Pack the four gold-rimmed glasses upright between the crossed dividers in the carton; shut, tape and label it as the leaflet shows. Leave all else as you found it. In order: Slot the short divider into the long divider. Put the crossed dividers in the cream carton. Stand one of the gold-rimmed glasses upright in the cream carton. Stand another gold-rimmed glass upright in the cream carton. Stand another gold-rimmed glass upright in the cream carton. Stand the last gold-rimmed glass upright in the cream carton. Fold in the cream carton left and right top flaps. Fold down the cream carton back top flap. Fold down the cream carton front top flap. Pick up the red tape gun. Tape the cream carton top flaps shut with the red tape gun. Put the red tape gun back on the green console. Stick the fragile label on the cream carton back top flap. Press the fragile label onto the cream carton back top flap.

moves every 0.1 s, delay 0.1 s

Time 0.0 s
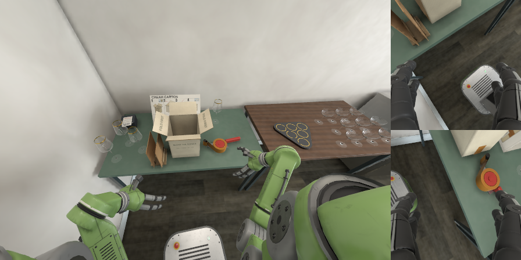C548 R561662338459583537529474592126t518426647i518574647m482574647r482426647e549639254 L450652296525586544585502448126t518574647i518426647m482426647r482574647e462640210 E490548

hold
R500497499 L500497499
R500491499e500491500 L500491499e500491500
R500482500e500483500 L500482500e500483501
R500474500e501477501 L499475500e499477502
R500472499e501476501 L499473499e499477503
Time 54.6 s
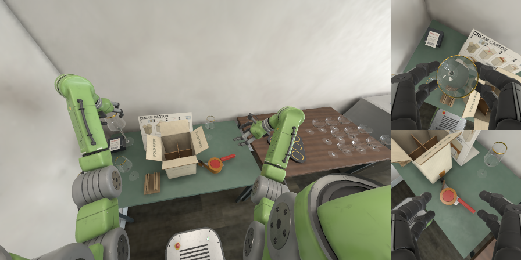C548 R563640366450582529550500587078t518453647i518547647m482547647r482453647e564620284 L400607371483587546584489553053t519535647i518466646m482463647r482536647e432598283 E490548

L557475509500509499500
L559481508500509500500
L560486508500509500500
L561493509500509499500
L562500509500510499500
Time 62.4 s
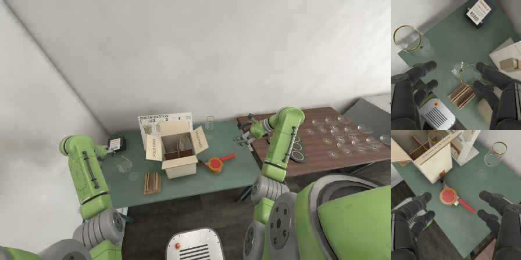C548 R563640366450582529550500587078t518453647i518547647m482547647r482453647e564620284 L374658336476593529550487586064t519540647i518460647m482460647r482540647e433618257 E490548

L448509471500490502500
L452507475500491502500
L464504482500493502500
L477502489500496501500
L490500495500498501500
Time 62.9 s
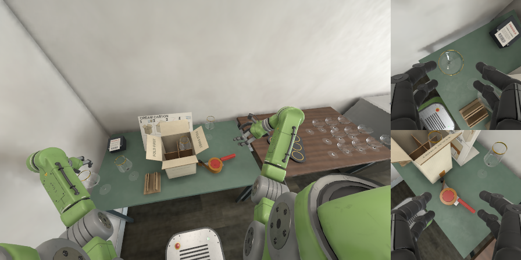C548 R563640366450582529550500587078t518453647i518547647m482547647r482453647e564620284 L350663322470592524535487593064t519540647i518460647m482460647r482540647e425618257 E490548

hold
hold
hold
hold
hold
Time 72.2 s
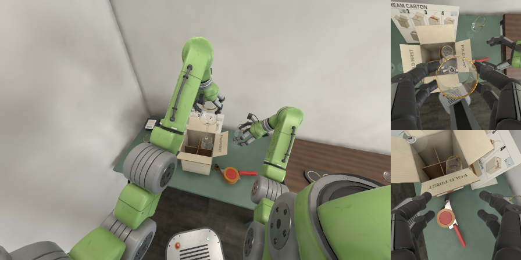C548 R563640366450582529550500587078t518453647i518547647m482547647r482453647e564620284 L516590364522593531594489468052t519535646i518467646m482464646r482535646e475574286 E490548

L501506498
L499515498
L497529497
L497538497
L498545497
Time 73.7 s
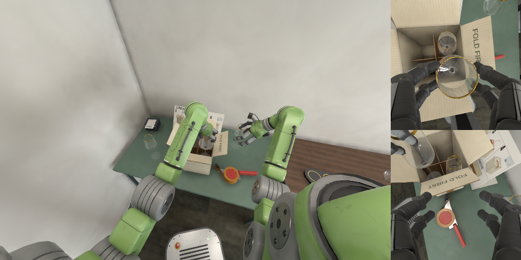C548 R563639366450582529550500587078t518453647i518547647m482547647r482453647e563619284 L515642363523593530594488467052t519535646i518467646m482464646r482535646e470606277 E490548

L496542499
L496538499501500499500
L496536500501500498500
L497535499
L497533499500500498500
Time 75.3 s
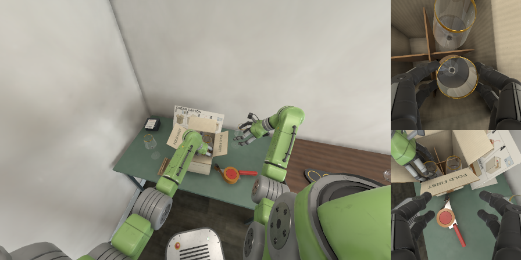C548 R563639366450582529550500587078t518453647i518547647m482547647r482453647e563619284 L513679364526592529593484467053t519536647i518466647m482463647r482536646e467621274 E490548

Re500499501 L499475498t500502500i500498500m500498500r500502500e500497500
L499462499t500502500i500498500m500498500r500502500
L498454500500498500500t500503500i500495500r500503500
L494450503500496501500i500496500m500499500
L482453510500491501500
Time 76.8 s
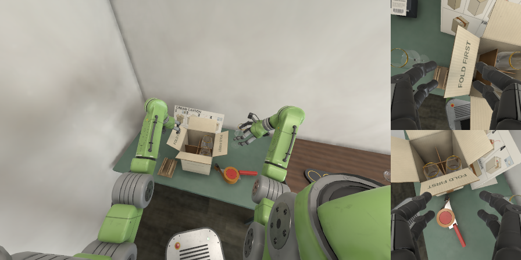C548 R563639366450582529550500587078t518453647i518547647m482547647r482453647e563618284 L460645381505593537600496497063t519540646i518461647m482460647r482540646e454606283 E490548

L438515507500499508500
L439519506501498507500
L442522506501498507500
L447524505501498506500
L454523504502498505500
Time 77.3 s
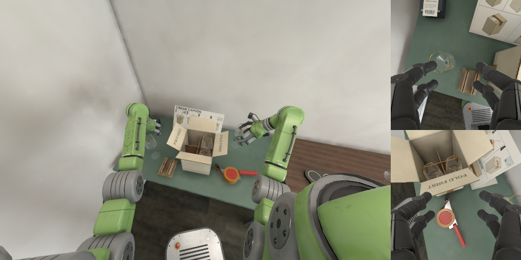C548 R563639366450582529550500587078t518453647i518547647m482547647r482453647e564618284 L430654385493593536600508499063t519540646i518461647m482460647r482540646e444609286 E490548

L466519502502498504500
L479511501
L491505500501499501500
hold
hold
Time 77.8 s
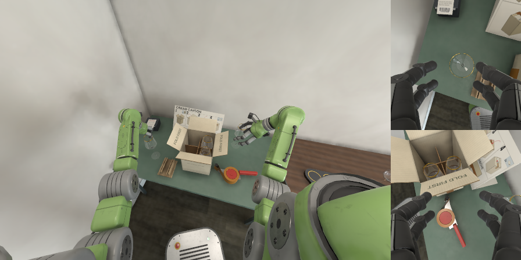C548 R563639366450582529550500587078t518453647i518547647m482547647r482453647e564618284 L417661386488592538599512502063t519540646i518461647m482460647r482540646e440611287 E490548

hold
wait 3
L499500498
hold
hold
hold
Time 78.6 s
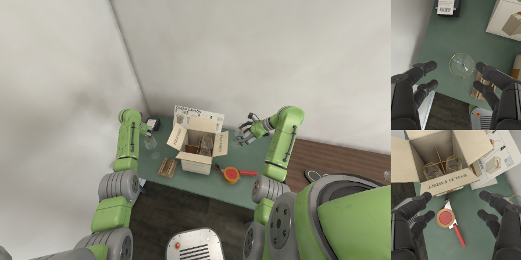C548 R563639366450582529550500587078t518453647i518547647m482547647r482453647e564618284 L417662386488592538599512502063t519540646i518461647m482460647r482540646e439611287 E490548

L501505500t500505500i500494500m500494500r500506500
L502513502t500507500i500492500m500493500r500507500
L503524505499500500500
L504531508
L503532507
L502529504r500501500
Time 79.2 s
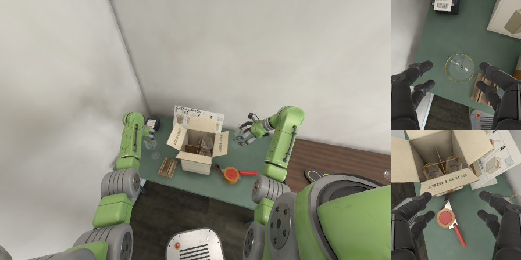C548 R563639366450582529550500587078t518453647i518547647m482547647r482453647e564618284 L418670389488592537599512502077t519546646i518453647m482454647r482546646e440612289 E490548

L500521502
L500516501
L500507500
L500503499
hold
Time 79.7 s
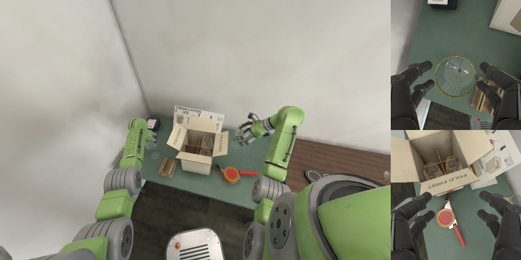C548 R563639366450582529550500587078t518453647i518547647m482547647r482453647e564618284 L419681390488592537599512502078t519547646i518453647m482454647r482547646e440614291 E490548

hold
Lt500497500i500503500m500503500r500497500
Lt500491500i500508500m500508500r500491500
Lt500488500i500512500m500512500r500488500
Lt500488500i500512500m500512500r500488500
Lt500489500i500512500m500512500r500488500
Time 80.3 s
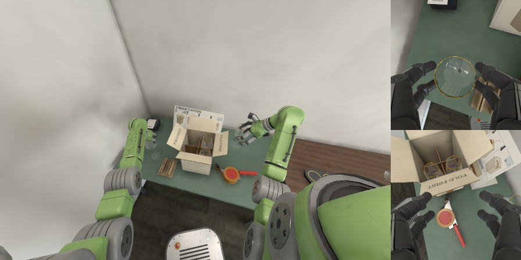C548 R563639366450582529550500587078t518453647i518547647m482547647r482453647e564618284 L419681390488592537599513502059t519537647i518461647m482462647r482538647e440614291 E490548

Lt500499500i500503500m500503500r500496500
Lt500496499i500509498m500509498r500490498
Lt500492497i500516496m500516496r500483496
L500498499t500490497m500516496r500482496
R502500503499504499500 L500492499m500515497
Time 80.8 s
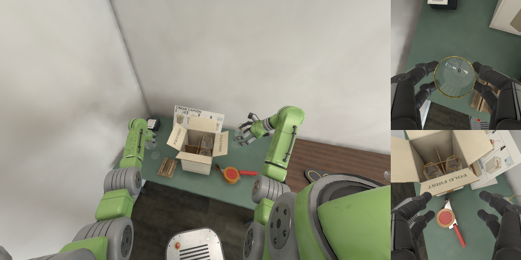C548 R563639366450582529550500587078t518453647i518547647m482547647r482453647e564618284 L419681390488592537599512502052t519534646i518465646m482465646r482537647e440614291 E490548

R505502508497508499500 L500484499
R509506517494516499500 L500473498
R514510526492524498500 L501463498
R518512533492530497500 L503451497
R519515538493534497500 L506442495500501500500
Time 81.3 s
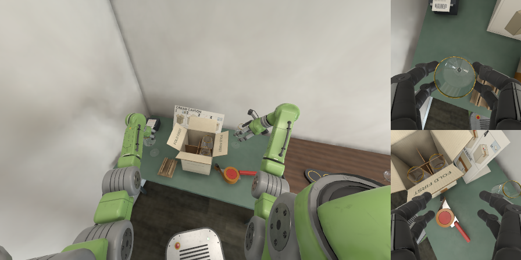C548 R568642375460586532570506571078t518453647i518547647m482547647r482453647e564618288 L419669390488592537599513502052t519533646i518465646m482466646r482537647e440612290 E490548

R519517540494536498500 L509437493
R518518539496537499500 L511437492
R517518538498537499500 L514437492499500499500
R516519538499537499500 L517437491
R515519538500537499500 L519438490
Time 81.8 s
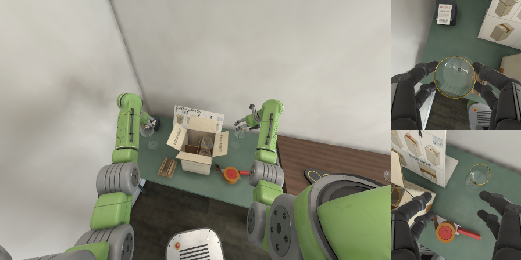C548 R579653397488590541599509509078t518453647i518547647m482547647r482453647e564617300 L426636387488592537599512501052t519533646i518465646m482466646r482537647e443599289 E490548

R513518536502537500500 L521439489500501500500
R512516532504534500500 L525440489
R511514527505530500500 L528442488
R508509519505522500500 L533444487499501500500
R505505511504514500500 L537449486
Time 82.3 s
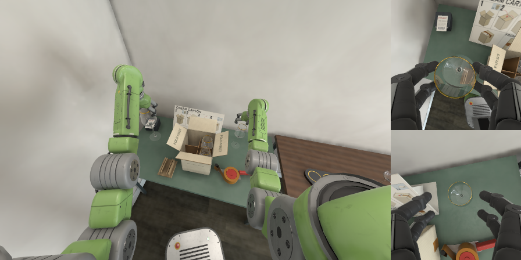C548 R586661413510589545590511457078t518453647i518547647m482547647r482453647e562613309 L439606382489592538599512500052t519533646i518465646m482466646r482537647e448584289 E490548

R502502505503507500500 L544456485499501499500
L550465484499501499500
L555481484499502499500
L558497484
L557514484499502500500
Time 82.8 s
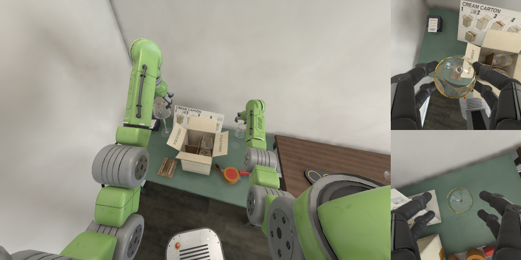C548 R587662415513588546587512452078t518453647i518547647m482547647r482453647e561613310 L462593376490592537599512497052t519533646i518465646m482466646r482537647e457574287 E490548

L554524484499502500500
L547529485500502499500
L539528486500502499500
L527521488
L516512492
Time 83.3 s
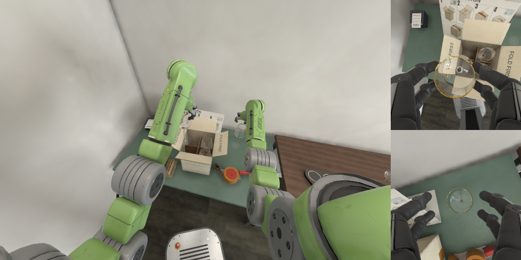C548 R586662415513588546587512452078t518453647i518547647m482547647r482453647e561613310 L486605369491593537599512494052t519533646i518465646m482466646r482537647e467580281 E490548

L507505495
hold
hold
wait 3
R499498497 L498499498
hold
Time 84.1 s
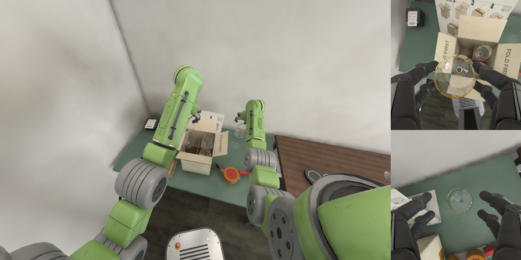C548 R586662415513588546587512452078t518453647i518547647m482547647r482453647e561613310 L490608368491593537599512494052t519533646i518465646m482466646r482537647e469582279 E490548

hold
L499498498
hold
L499500498
Re500498502 L499507498e501508502
Re500497502 L500515498e501517503
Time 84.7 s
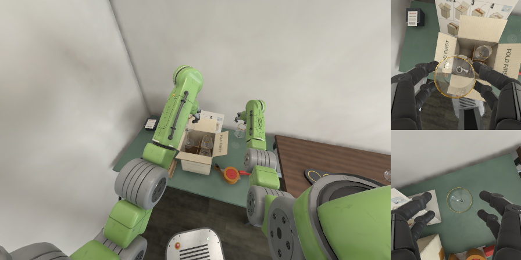C548 R586662415513588546587512452078t518453647i518547647m482547647r482453647e561613310 L489608368491593537599512494052t519533646i518465646m482466646r482537647e468582279 E490548

L500527498500499500500
L500536498
L500541498
L500541498
L500542498
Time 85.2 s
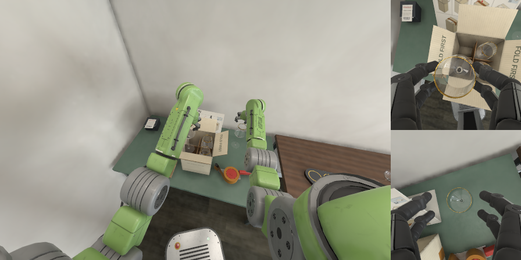C548 R586661415513588546587512452078t518453647i518547647m482547647r482453647e561612310 L490624368491593536599512495052t519533646i518465646m482466646r482537647e468592278 E490548

L500545498
L501546498501500501500
L501547498
L502545498501500501500
L502543498501500501500
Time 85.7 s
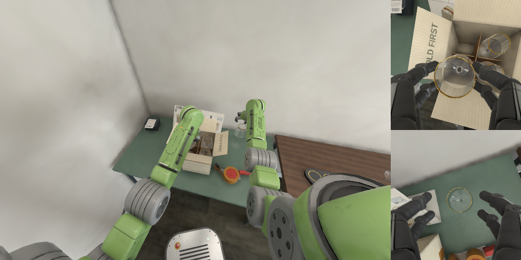C548 R586661415513588546587512452078t518453647i518547647m482547647r482453647e561612310 L491647367490592537599513495052t519533646i518465646m482466646r482537647e467603274 E490548

L502539498501500501500
L501536498501500501500
L502534498501500501500
L502534498501500501500
L501529498
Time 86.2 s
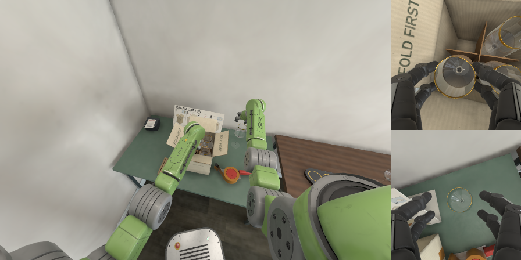C548 R586661415513588546587512452078t518453647i518547647m482547647r482453647e561612310 L492669367487592538599515495052t519533646i518465646m482466646r482537647e468612273 E490548

L500524499
L499517499
L499513498
L499507498
hold
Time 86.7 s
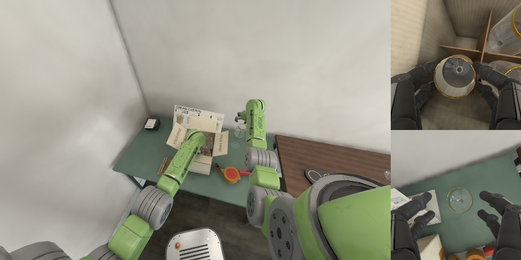C548 R586661415513588546587512452078t518453647i518547647m482547647r482453647e561612310 L492678367487592538599516495052t519533646i518465646m482466646r482537647e468615273 E490548

hold
hold
R500505499 Lt500496499i500507499m500507499r500491498
R500513500 L500499498t500499500i500501500m500501500r500499500
R501524501 L500498498t500501500i500499500m500499500r500501500
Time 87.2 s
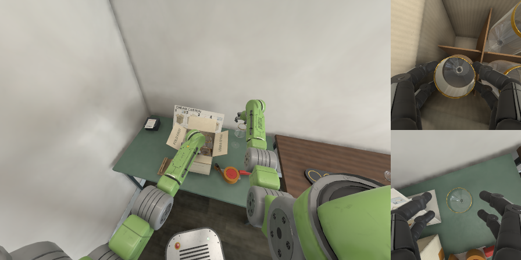C548 R587663415513588546587512452078t518453647i518547647m482547647r482453647e561612310 L492678367487592538599516495053t519534646i518465646m482465646r482537646e468615273 E490548

R502530503500501499500 L500494499t500501500i500499500m500499500r500501500
R502532502 L500484499t500502500i500498500m500498500r500502500
R501526502 L500474499t500503500i500497500m500497500r500503500
R501520501 L499467498t500503500i500497500m500497500
R501515500 L499465498t500503500r500501500
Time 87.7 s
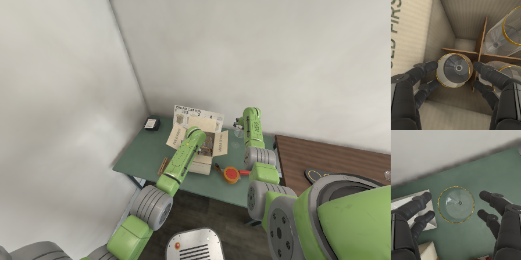C548 R588677417514588546587511451078t518453647i518547647m482547647r482453647e561614312 L493671367487592538599515495059t519537646i518462646m482462646r482540647e468614273 E490548

R500508499 L499471499m500498500
R499503498 L499481499
L499490499
hold
hold
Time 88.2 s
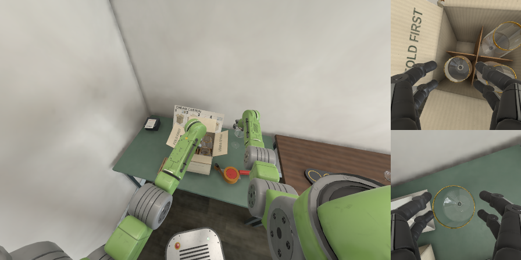C548 R588681417514588546587512451078t518453647i518547647m482547647r482453647e562614313 L493661367487592538599515495063t519539646i518461646m482460646r482541647e468609273 E490548

hold
Rt500506500i500495500m500495500r500505500
Rt500511500i500489500m500489500r500511500
Rt500511500i500488500m500488500r500512500
Rt500511500i500488500m500488500r500512500
Rt500501500i500499500m500499500r500501500
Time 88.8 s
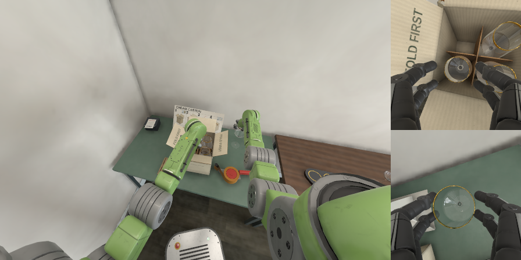C548 R588681417514588546587512451057t518463647i518536647m482539647r482462647e562614313 L493661367487592538599516495063t519539646i518461646m482460646r482541647e468609273 E490548

Rt500504499i500495499m500491499r500507499
Rt500508497i500488497m500484497r500514497
Rt500511497i500484496m500480496r500518496
R499495499i500486498r500517497 L496498498501501500500
R499489499i500487498 L491494496502502498500
R499478499 L482488495503502496500
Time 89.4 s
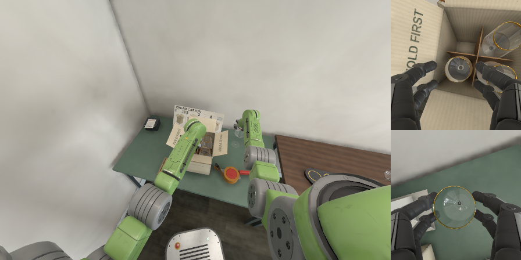C548 R588680417514588546587511451054t519464646i518534646m482538646r482463646e562614313 L492661367488591539599516495063t519539646i518461646m482460646r482541647e468609273 E490548

R498468497500499500500 L470480495506502493500
R495456497 L460473496508503491500
R492446496500498500500 L452469498508505490500
R488440496500498500500 L451469502508508492500
R484439495500498500500 L453473504507512496500
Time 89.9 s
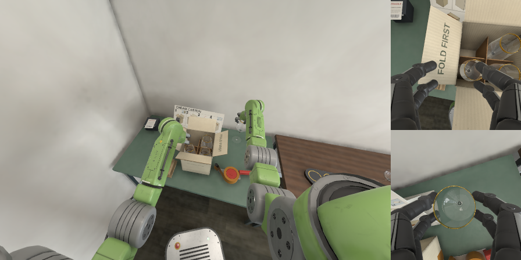C548 R586657417513588546588512454054t519464646i518534646m482538646r482463646e561609312 L472647367505586550599501487063t519539646i518461646m482460646r482541647e455612262 E490548

R480439495 L463479504506512498500
R477441494499498500500 L475485503505509499500
R474442494499498500500 L487492500503505499500
R472443492499498500500 L494496499
R468444491500497501500
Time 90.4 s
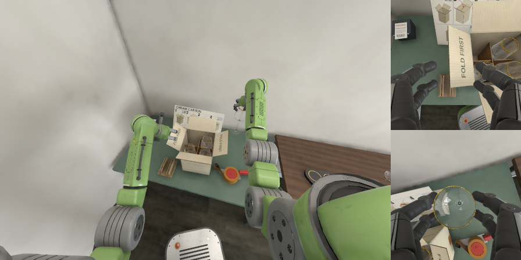C548 R574628414512588546589511456054t519464646i518534646m482538646r482463646e556599312 L461640368515582555597500474063t519539646i518461646m482460646r482541647e451612260 E490548

R464446490500496501500
R460449489499496500500
R457453489499495500500
R452458488499494500500
R448464486499493500500
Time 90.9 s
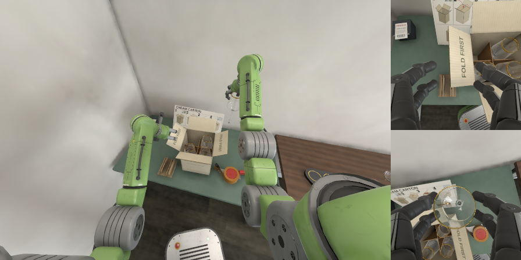C548 R557606410509588547592511462054t519464646i518534646m482538646r482463646e550589312 L461640369514582555597500474063t519539646i518461646m482460646r482541647e451611260 E490548

R444473484499492500500
R442483483500491501500
R440494483500490501500
R441503482500489500500
R442511482499489500500
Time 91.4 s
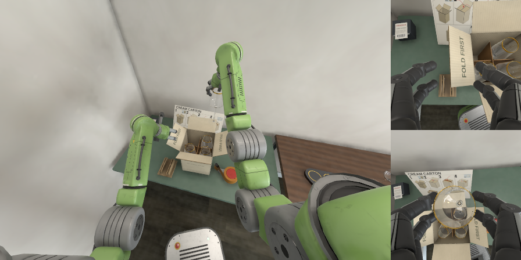C548 R528597402501588548597511477054t519464646i518534646m482538646r482463646e539584309 L461640369514582555597500474063t519539646i518461646m482460646r482541647e451611260 E490548

R443516481499490500500
R447518481500491501500
R452517482500492501500
R462513485500494501500
R474508489
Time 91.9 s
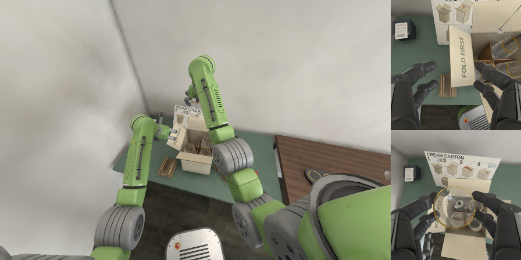C548 R499606393493588547599511493054t519464646i518534646m482538646r482463646e528590301 L462640369514582555597500474063t519539646i518461646m482460646r482541647e451611260 E490548

R486504493500498500500
hold
hold
hold
hold
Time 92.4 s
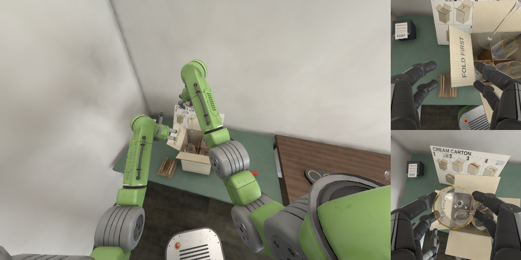C548 R495607391493588547599511495054t519464646i518534646m482538646r482463646e526590300 L462640369515582555597500474063t519539646i518461646m482460646r482541647e451611260 E490548

hold
R501499499 L502499499
R502499499
hold
hold
hold
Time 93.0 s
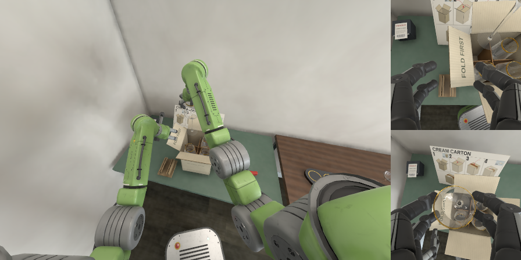C548 R496607391493588546599511495054t519464646i518534646m482538646r482463646e526590300 L462640369514582555597500474063t519539646i518461646m482460646r482541647e451611260 E490548

R500506498
R499515498500501500500 L500500498
R499528498
R500537499
R501541499
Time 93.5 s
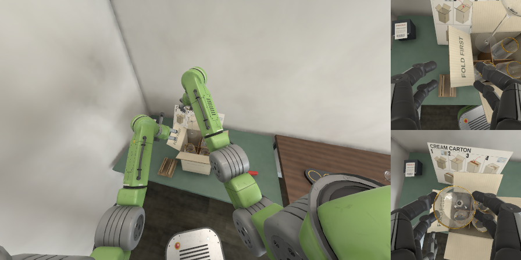C548 R495618391493588546599511494054t519464646i518534646m482538646r482463646e527596299 L462641369515582555597500474063t519539646i518461646m482460646r482541647e451612260 E490548

R501541499
R501542498
R501545498500500501500
R502546498
R502547497501500501500
